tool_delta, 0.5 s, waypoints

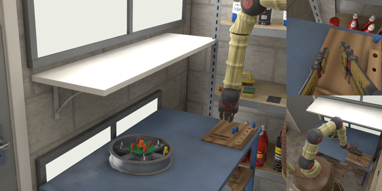R 434 735 1843, 13 67 73, 98 1 -19, 28. Base. Camera 819, 1 32 95, 100 -2 0

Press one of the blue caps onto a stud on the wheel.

R479522488468500528500 B500500500
